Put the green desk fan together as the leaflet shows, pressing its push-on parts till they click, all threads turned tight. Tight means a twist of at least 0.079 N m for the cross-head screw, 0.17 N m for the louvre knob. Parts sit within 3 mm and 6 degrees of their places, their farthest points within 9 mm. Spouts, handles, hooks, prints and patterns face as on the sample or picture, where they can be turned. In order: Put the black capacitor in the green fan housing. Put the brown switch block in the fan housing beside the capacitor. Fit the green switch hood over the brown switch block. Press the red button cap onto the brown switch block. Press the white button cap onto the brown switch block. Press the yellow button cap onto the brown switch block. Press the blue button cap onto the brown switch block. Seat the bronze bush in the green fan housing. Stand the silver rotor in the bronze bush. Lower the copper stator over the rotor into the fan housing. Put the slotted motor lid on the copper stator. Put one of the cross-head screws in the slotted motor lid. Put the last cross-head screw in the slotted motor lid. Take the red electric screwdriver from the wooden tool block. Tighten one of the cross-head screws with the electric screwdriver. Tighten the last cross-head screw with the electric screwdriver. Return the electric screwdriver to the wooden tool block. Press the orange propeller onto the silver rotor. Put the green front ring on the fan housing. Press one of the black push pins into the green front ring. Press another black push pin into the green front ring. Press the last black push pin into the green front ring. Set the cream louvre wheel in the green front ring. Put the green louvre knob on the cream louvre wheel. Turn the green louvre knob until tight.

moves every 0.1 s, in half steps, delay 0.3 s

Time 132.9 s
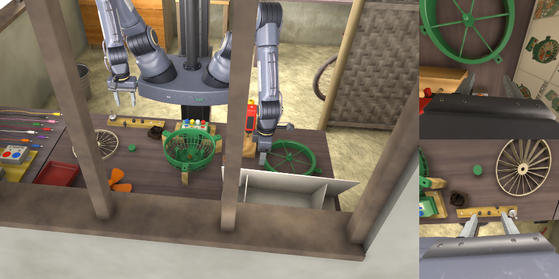C543 R414734554500600499400500507054e401611597 L554751493500600500489500401065e550630541

R460568525
R480580512
R495564503
R500542502
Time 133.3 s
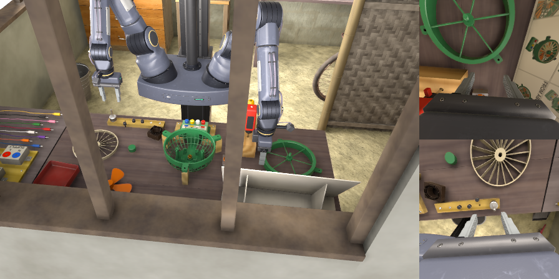C543 R396741566501600500401501511054e397613597 L554751493500600500489500401065e550630540

R500516502
R500504502
hold
hold
